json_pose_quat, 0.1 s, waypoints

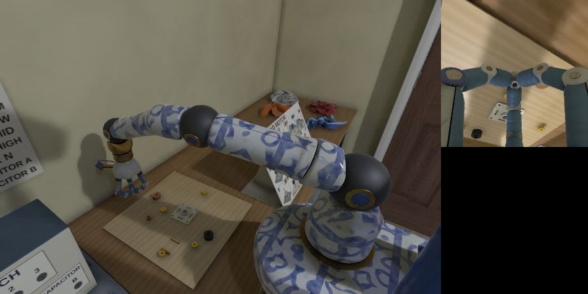R 694 108 87, 0 0 -100, 6 -100 0, 7, tips 0 -11 132, 10 6 132, -10 5 132. Base. Camera 64 454 681, 49 -69 -53, -82 -58 0
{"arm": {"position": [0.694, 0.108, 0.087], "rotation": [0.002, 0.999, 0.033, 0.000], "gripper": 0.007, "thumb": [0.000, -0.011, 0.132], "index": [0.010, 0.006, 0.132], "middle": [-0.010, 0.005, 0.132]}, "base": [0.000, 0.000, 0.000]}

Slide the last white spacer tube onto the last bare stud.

{"arm": {"position": [0.694, 0.109, 0.087], "rotation": [0.005, 0.999, 0.037, -0.002], "gripper": 0.000, "thumb": [0.000, -0.008, 0.129], "index": [0.004, 0.002, 0.127], "middle": [-0.004, 0.002, 0.128]}, "base": [0.000, -0.074, 0.000]}
